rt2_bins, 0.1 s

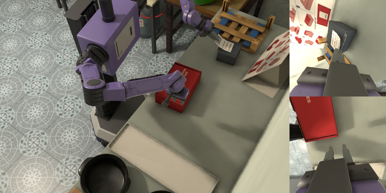R 512 -178 173, 4 20 -98, 100 -4 3, 30. L 531 338 118, 74 17 -65, -65 -5 -76, 0. Base. Camera 778 -924 1387, -29 48 -83, 89 45 -6

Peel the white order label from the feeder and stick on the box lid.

0 128 128 128 128 128 128 172 125 127 142 124 128 139 255 128 128 128
